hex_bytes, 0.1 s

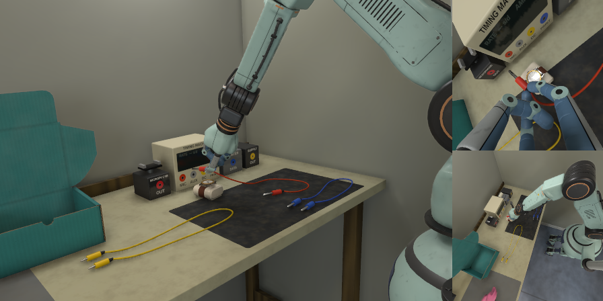R -63 294 995, -37 81 45, 75 55 -37, 15, tips 0 27 99, 9 3 145, -8 3 145. Base. Camera 391, -1 24 97, 100 5 0

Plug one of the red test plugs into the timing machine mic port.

7DB7E6864837881894FF9800800800800800800800800800800800800
